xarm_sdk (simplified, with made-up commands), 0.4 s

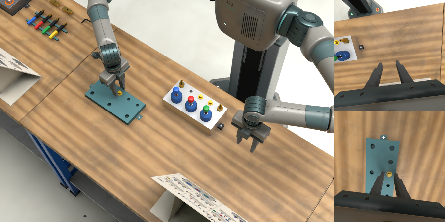R 562 -315 51, 0 0 -100, -100 4 0, 34. L 501 290 162, 0 0 -100, 0 100 0, 48. Base. Camera 1227 569 1701, -37 -34 -86, -62 78 -4
right.set_servo_cartesian([561.7, -314.7, 50.6, 179.9, -0.3, -92.3])
right.set_gripper_position(228)
left.set_servo_cartesian([501.3, 289.7, 162.4, 180.0, 0.2, -179.8])
left.set_gripper_position(317)
base.move(0.0, 0.0, 0.0)

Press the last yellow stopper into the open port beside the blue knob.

right.set_servo_cartesian([561.4, -314.3, 39.3, 180.2, 0.1, -92.3])
right.set_gripper_position(2)
left.set_servo_cartesian([501.3, 289.6, 162.4, 180.0, 0.2, -179.8])
base.move(0.1, -0.1, 0.0)
